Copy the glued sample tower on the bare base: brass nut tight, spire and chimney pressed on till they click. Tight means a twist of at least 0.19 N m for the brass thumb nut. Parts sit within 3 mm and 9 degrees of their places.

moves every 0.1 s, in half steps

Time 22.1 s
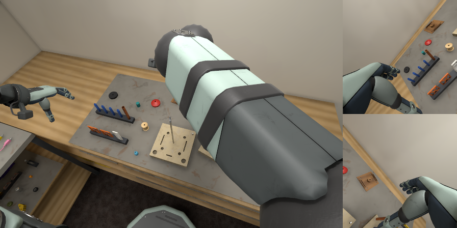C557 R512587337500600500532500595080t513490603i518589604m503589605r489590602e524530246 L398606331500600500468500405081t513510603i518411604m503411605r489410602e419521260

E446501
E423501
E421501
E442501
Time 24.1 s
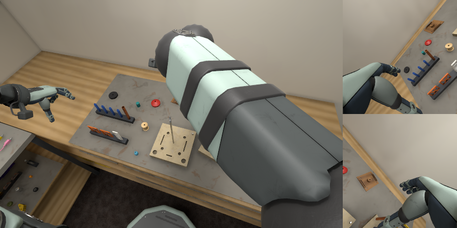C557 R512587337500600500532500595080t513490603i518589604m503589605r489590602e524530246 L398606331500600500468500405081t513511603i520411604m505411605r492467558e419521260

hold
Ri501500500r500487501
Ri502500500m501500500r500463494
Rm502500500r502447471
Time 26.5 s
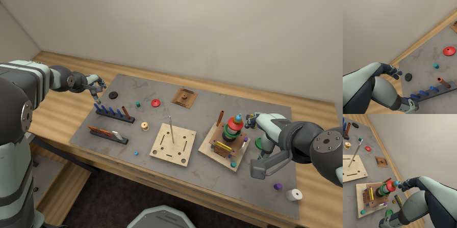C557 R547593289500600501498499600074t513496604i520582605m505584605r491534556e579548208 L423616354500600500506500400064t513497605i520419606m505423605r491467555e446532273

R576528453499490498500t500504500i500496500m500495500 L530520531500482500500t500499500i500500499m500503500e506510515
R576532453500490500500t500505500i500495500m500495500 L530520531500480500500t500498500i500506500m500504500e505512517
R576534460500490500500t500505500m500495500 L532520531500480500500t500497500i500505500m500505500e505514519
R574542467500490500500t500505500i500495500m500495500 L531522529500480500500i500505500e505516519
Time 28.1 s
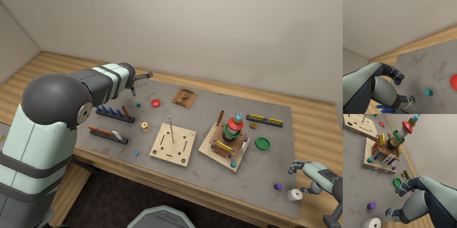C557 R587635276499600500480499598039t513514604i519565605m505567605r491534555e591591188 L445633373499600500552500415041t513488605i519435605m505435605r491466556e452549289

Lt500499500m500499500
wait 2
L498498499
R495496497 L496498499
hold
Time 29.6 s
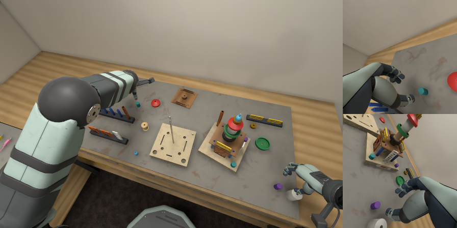C557 R587643276500600500483500599036t513515604i519564605m505564605r491534556e591593187 L445643374500600500556500417036t513485605i520436605m505436605r491466556e453554293

R494540500502506499500t500501500i500499500m501500500r501500500 L502544499500494500500t500497500m500502500
R494538500502506499500t500504500i500498500m500498500r500500499 L502544501502494499500t500501500m500501500
R495532497t500497501i500501501m500500501r500500501 L500538500
R496522499499504498500 L498526501500498500500t500501500
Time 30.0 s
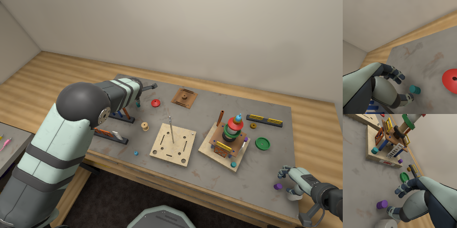C557 R586651277500600500487500599030t513519604i519562605m505562605r492534555e591596186 L446652374500600501559501419034t513484604i520437605m505438605r491467556e454561296

R498512499t500497500 L498514499500498500500
R498502499500500500500
hold
hold
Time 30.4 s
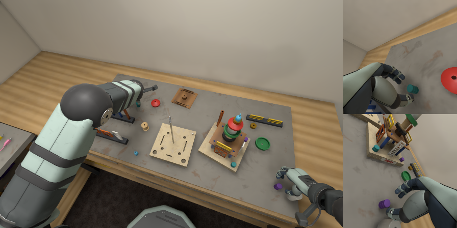C557 R586653277500600500488500599034t513516604i519563606m505562605r492534555e591596186 L445654374500600501560501420034t513484605i520437605m505438605r491467556e454562296

hold
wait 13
R497506497t500501500i500499499 L496506499
R497514497t500502500i500498499m500498500 L494514500t500498500i500502500m500501500
R497522497t500504499i500497499m500498499 L494522500t500497500
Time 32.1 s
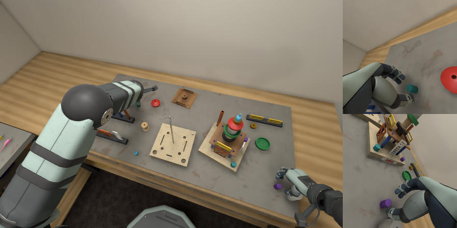C557 R586654276500600500488500599032t513517604i519561605m505562605r492534555e591596186 L445655374500600501560501420034t513484605i520438605m505438605r491467556e454563297

R495526495500502500500t501507499i500495500m500496499r500500498 L494526500t500492499i499504500m500503500r500499498
R495524495t500499500i500501500m500499500r500500501 L494520500t500498500i500502500m500502500r500499500
R497516497t500503500i500499500m500498500r500500499 L494514500t500496500i500503500m500502500r500500499
R499508496t500498501i500501501m500501501r500500501 L496506499t500502500i501500500r500500501
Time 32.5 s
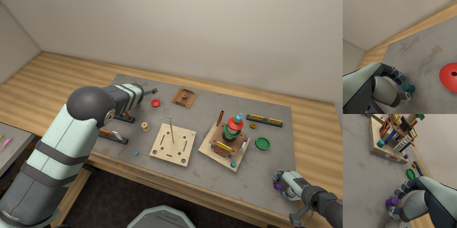C557 R586659276500600500489500599027t513520604i519560605m505559605r492534555e591597186 L444660374500600501560501420026t513479604i520441605m505440605r491466555e454566299

hold
Rm500501500 L498500499i500499500
hold
Rt500504500i500495499m500496500 Lt500497500i500504500m500503500
Rt500506500i500492499m500495500 Lt500496500i500505500m500504500
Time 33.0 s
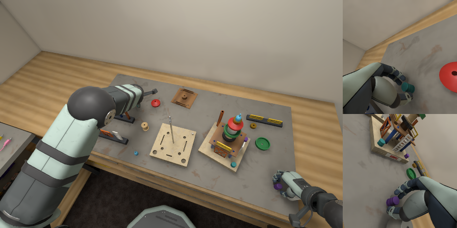C557 R586660276500600500489500599027t513520605i519559606m505559605r492534556e591597185 L444660374500600501560501420026t513480604i520441605m505441605r491466556e454566299

Rm500495500 Li500505500m500504500
Rt500505500i500495500m500495500 Lt500496500i500506500m500504500
Rt500504500i500496500m500495500 Li500506500m500504500
Rt500505500i500495500m500495500 Lt500497500i500506500m500504500
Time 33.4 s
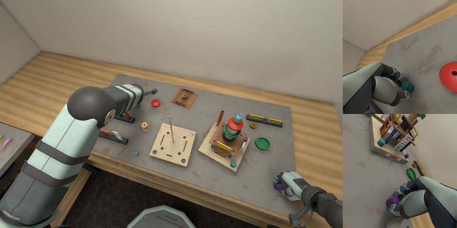C557 R586660276500600500489500599014t513525605i520552606m505553605r492534556e591597185 L444660374500600501560501420016t513476604i520448606m505447605r491466556e454566299

Rt500499500i500501500m500495500 Lt500501500i500501499m500504500
Rt500503499i500498499m500499499 Li499500499m500504500
Rt501509497i499496498m500498498r500500499 Lt500501500m500505500
Rt501514496i499494498m500496498r500500497 Lm500505500
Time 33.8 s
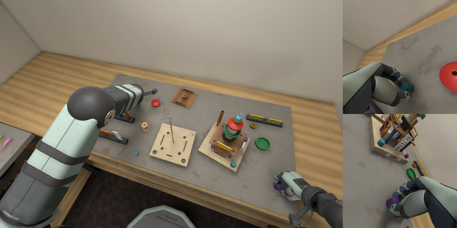C557 R586660276500600500489500599013t513525605i520551605m505551605r492534555e591597185 L444660374500600501560501420015t513477604i520449605m505452605r491466556e454566299

Li500499500m500505500
Rt501511497 Lm500503500
Rm500495498r500500498 Lt500494499i500502500m500501499r500500499
Rr500500498 Lt501492498i500503499m500501498r500500497
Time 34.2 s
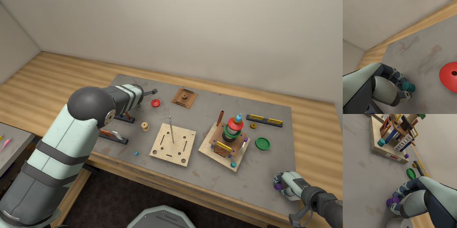C557 R586660276500600500489500599011t513527604i520551605m505551605r492534552e591597185 L444660374500600501560501420012t513477604i520448605m505456605r491466556e454566299

Ri499494498r500500498 Lm500501499
R498492499t501512496r500500498 L498490499i499504499
R498482499m499494497r500500498 L499476496i499505499m500501500r500500498
R498470499i499493498r500500498 L501460496r500500498
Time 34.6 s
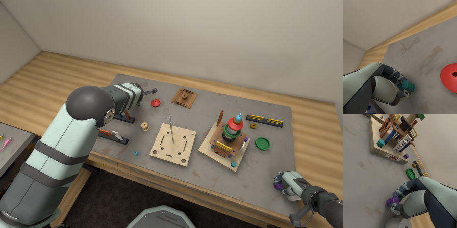C557 R586659276500600500489500599011t513527604i520551605m506551605r492534550e591597185 L444659375500600501560501420009t513474604i520448605m505456604r491466553e454565298

R499462496r500501498 L503448495t500495499i499506498m500501499r500500498
R497458497 L503440495t501493499i499506498m500502499r500500498
R493456498m500495498r500501499 L504440493t501492498r500500498
R484458501500496500500r500501499 L507448490498506501500t502491498i499506498r500499498
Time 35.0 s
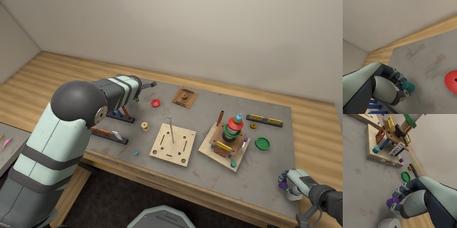C557 R585650276500600500489500599011t513527604i520550605m505550605r492535548e590597185 L445647373500600501560501420008t512474604i520449605m505458603r491466550e454557294

R467462501500490500500 L515458485498516501500i499507498r500499498e491466482
R449470504500484500500 L523470479500528500500r500499498e487464483
R437482505500480500500 L532480474499534498500i499508498m500501500e485466483
R431490505500480500500 L537486469499536498500e489470482
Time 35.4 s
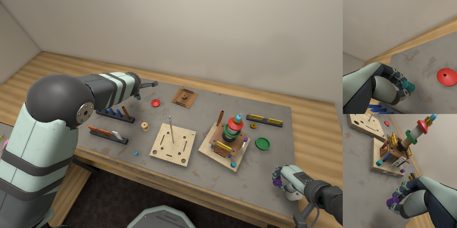C557 R576644277500600501478499598011t513527604i520550605m505550605r492536547e591593188 L451640370500600500545500411007t512473604i520448605m505458603r491465548e451549290

R431496505500478500500 L539488468500538500500e489472482
R430496503500478500500 L538488466500538500500t502491498i498509497m500501500r500499499e483472484
R430496501500478500500 L533488464500538500500e482474486
R428496504500478500500 L526492461500538500500
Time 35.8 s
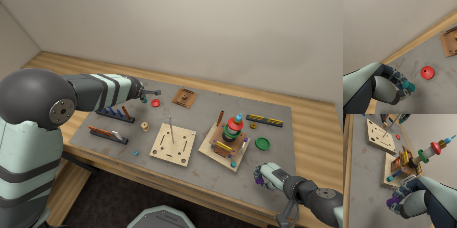C557 R562644278500600500463500593011t513527604i520550605m505550605r492536547e592586192 L459638363500600500519500402006t512473604i521449606m505459604r491464547e448543286

R429498506500478500500e503468539 L524496460500538500500
R432500509500480500500e502470543 L520500459498538499500
R432498511501482502500e497464549 L517500456499538498500
R433496515502486501500 L508500456500538500500
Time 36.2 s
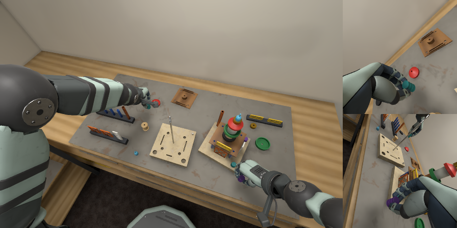C557 R548644280500600500450500587011t513527604i520550605m505550605r492536547e592579201 L464637354500600500491500400006t512473604i520449606m505459604r491464546e445538282

R432494517 L503502453500538500500
R435496520 L499504452499538498500
R436498524 L497506453499538498500
R437500526 L497506453500538500500
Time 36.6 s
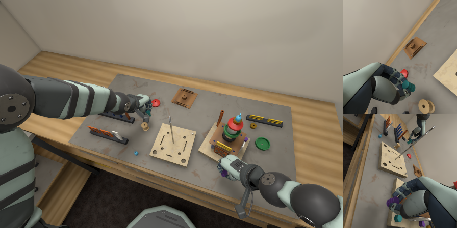C557 R535643285500600501447499585011t513527604i520550605m505550605r492536547e589570215 L464638345500600500464500407006t512473604i520449606m505459604r491464546e440535281

R434500525 L499506452500538500500
R434498523 L501504452500538500500
R436496522502500501500 L503504451498538501500
R438496522e467484566 L505508445498538501500
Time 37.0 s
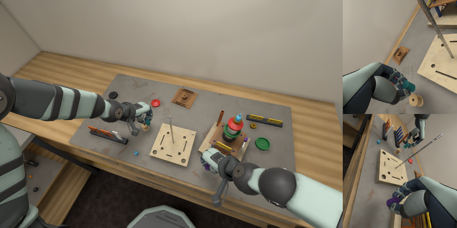C557 R521643290500600501447499585011t513527604i520550605m505550605r492536547e583563230 L465640335500600500440500420006t512473604i520449606m505459604r491464546e434533281

R440496523e462488565 L506510440499538498500
R439498526 L510510433499538498500
R437500526502500501500 L515510429500538500500
R442506523 L520512430500536500500t503491497i498510496
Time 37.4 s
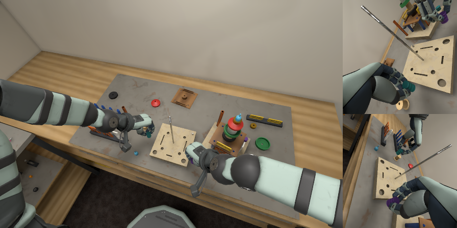C557 R509643296499600502448498585010t513527604i520550605m505550605r492536547e574560244 L467642322500600500420500440006t512473604i520449606m505459604r491464546e431532281

R458518514 L524518437498534499500
R476528509 L522526452498526499500
R487532506 L515536471i498509497m500502499
R494530502 L508538485
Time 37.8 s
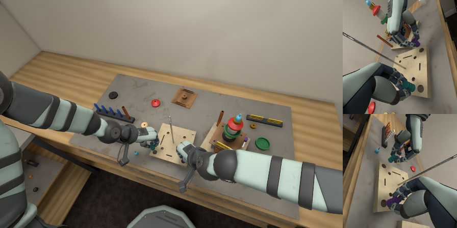C557 R502648299499600502448498585010t513527604i520550605m505550605r492536547e569562252 L471647312500600500411500455006t513473604i520449605m505459603r491464546e432535285

R498522499 L504532491
R499512498 L500520494500500500500
R499504496 Lt502491498m500499500
hold
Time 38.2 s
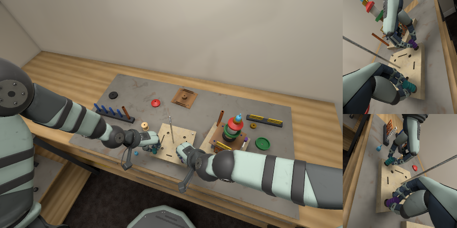C557 R502652299499600502448497585010t513527604i520550605m505550605r492536547e568564253 L472652311500600499411500455006t513473604i520449605m505460603r491464546e434538288

hold
hold
hold
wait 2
R501500498
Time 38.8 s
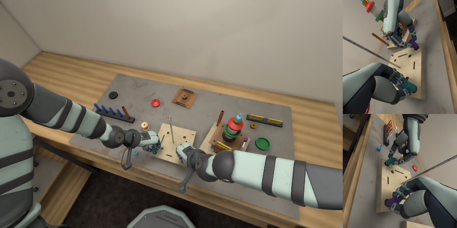C557 R502652299499600502448497585010t513527604i520550605m505550605r492536547e569564253 L472652311500600499411500455006t513473604i520449605m505460603r491464546e434538288

hold
hold
hold
R498502501 L498504499499500498500
R496504501499500502500 L496506501499500496500
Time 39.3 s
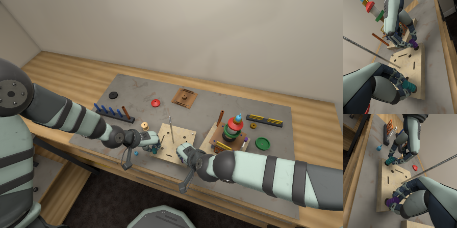C557 R502652299499600502448497585010t513527604i520550605m505550605r492536547e569564253 L472652311501600499411500455006t513473604i520449605m505460603r491464546e433539289

R496506501499500504500 L494506502498500494500
R496504501499500504500 L496506501498500494500
R498502501i498492497r500501500
L498500499499500498500t501493498i499508498
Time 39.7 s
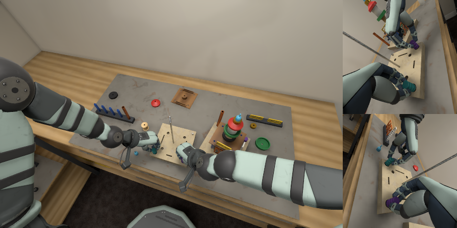C557 R502653299496600501448497585010t513527604i520550605m505550605r492536547e569566253 L471654311504600498411503455006t513473604i520449605m505460603r491464546e431541291

Lt501495499i499507498m500499501r500500501
hold
Lt502493498i498508497
Lt502494498i499507498r500501501
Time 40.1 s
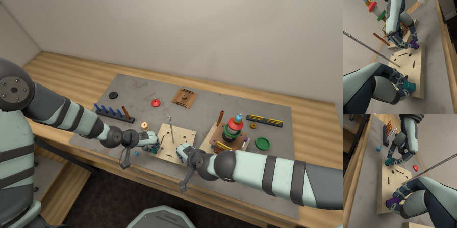C557 R502653299496600502448497585011t513527604i519550605m505550605r492537547e569566253 L471654311504600498411503455007t513474605i520449606m505459604r491464547e430541292

hold
Rt500513496 Li499506498
L501500498
Ri499492497m500494498
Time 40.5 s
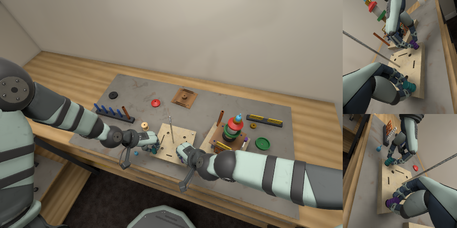C557 R502653299496600502448497585010t512527604i519550605m505550605r492537547e569566253 L471654311504600498411503455007t513474604i520449606m505459604r491465548e430541292

Rt501514496 L501498498
hold
hold
hold
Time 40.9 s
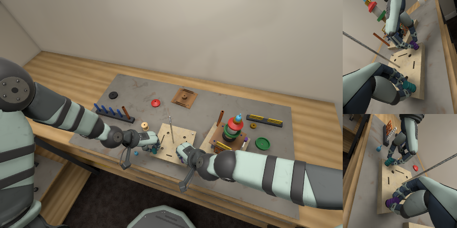C557 R502653299496600502448497585010t512527604i520550605m505551605r492537547e569566253 L472654311504600498411503455007t513474604i520449605m505459604r491465548e430541291

R499502498 L499500498
L498502499
R499502496 L498504499
R497502497
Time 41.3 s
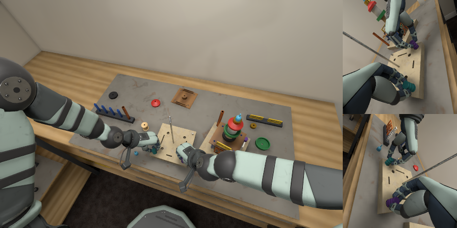C557 R502654299496600502448497585010t512527604i520550605m505551605r492537547e570566253 L472654311504600498411503455007t513474604i520449605m505459604r491465548e430541292

R497504497 L499504498
R498506499 L499506496
R498508499 L499506496
R498506499 L499504498
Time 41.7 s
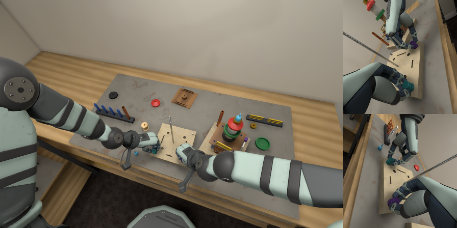C557 R501655299496600502448497585010t512527604i520550605m505550605r492537547e569567254 L472655311504600498411503455007t513474604i520449606m505459604r491465548e431542293

hold
Lt501494499i499507498
hold
R499500498
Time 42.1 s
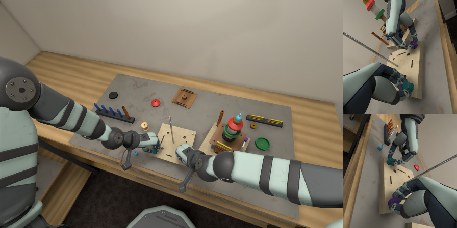C557 R501656299496600502448497585010t512527604i520550605m505550605r492537547e569568254 L472656311504600498411503455007t513474605i520449606m505459604r491465548e431543293

Rt503514496m500494497 L498500499t501493498
R499502498 L498502499
R499504498 L498506499i499507498m500501500
R499506498 Lt502493498
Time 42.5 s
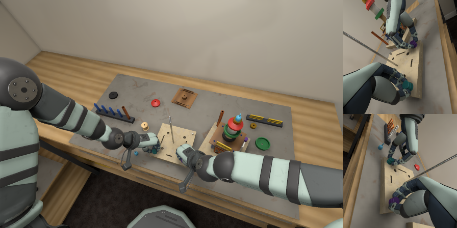C557 R502656299496600502448497585010t513527605i520550605m505550605r492537547e569568255 L471657311504600498411503455007t512473604i520449606m505459604r491465548e431543294

L498502499i498508497r500499499
Lm500501499
Rt501511497i499494498m500496498 Lt501495499i499507498
Rt500504499i500498499m500499499 L499500498t500498500i500502500m500499500r500501500
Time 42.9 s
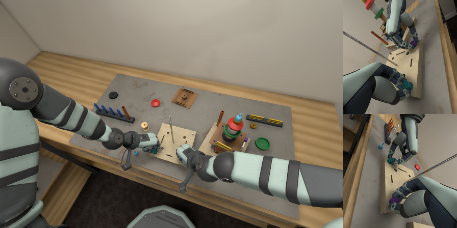C557 R502657299496600502448497585011t513527605i520550605m505550605r492537547e569568255 L471657311505600498411503455006t513473604i520449606m505460603r491464547e430544294

R498500499t500499500i500501500m500501500 Lt500501500i501500500r500501501
Li500499500
Rt500499500i500501500m500501500 Lt500501500m500498501
Rt500499500i500501500m500501500 Lt500501500i500499500
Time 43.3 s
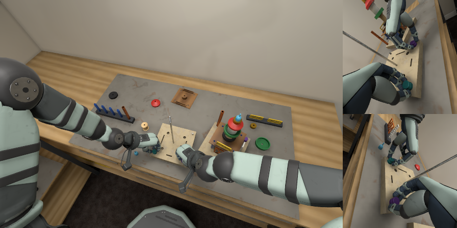C557 R501657299496600502448497585014t513525605i520551605m505552605r492537547e569569255 L471657311504600498411503455010t512475604i521447606m505458604r491465548e431544294

Rt500497500i500503500m500503500 Lt500503500i500497500m500496501
Rt500493499i500507500m500507500r500499502 Lt500506500i500494500m500491501r500501502
Rt500492499i500509500m500509500r500498505 Lt500509500i499492499m500485500r500501504
Rt500495500r500498506 Lt500508500m500484500r500501505
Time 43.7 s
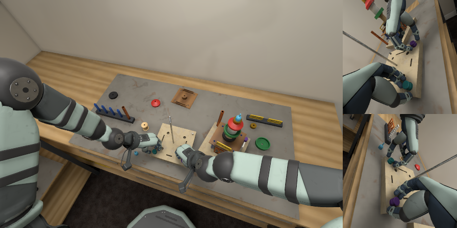C557 R501657299496600502448497585028t513518604i520559605m505559605r492535550e569569255 L471657311504600498411503455025t512481605i520441605m505447605r491466551e431544294

Rr500499505 Lt500504500r500501505
Rr500499504
Ri500501500 Lt500499500r500500502
hold
hold
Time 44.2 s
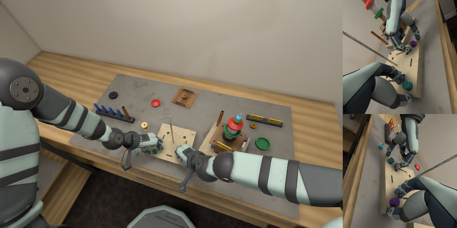C557 R501657299496600502448497585032t513517605i520561605m505562605r492534555e569569255 L471657311504600498411503455032t512483604i520438605m505439605r491466555e431544294

R501488498 L499484498
R503474497 L499470498
R503464497 L497456497
R505462496e506480484 L492450500
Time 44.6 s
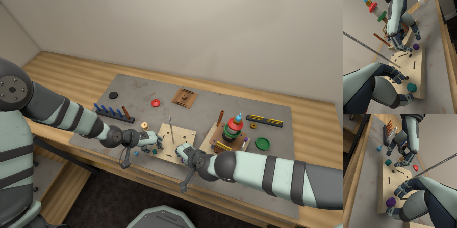C557 R502653299496600502448497585032t513517605i520562605m505562605r492534555e570565253 L471652311505600498411503455032t512483604i520438605m505439605r491466555e430539290

R516464491500502500500e515484473 L483448513501492502500
R533470484499504498500e525486462 L470452527501482502500
R545482475498506499500e533494453 L458458541501474502500
R552490471499506498500 L446464551501470504500
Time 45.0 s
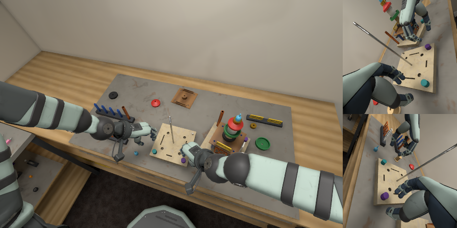C557 R508647296497600501450497586032t513517605i520562605m505562605r492534555e574562245 L466642317504600499416502446032t512483604i520438605m505439605r491466555e425532282

R556496470499506498500 L440468559501468504500
R558498471499504496500 L440468559501468504500
R560500470499504496500 L436470560501468504500
R560500470499506496500 L431472559503468503500
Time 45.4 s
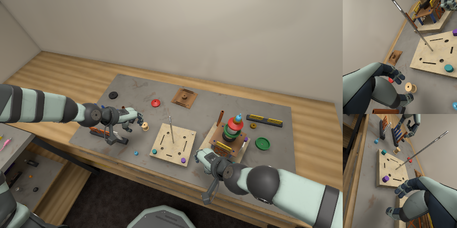C557 R520646290499600501453499588032t513517605i520562605m505562605r492534555e582564233 L453636329501600500431500428032t512483604i520438605m505439605r491466555e421529278

R549498476 L430476553502474501500
R532496482499504498500 L428482547501480502500t500499500i500499500m500499500
R516498489 L424488547501482502500i500501500m500500501
L419494546500484500500i500501500
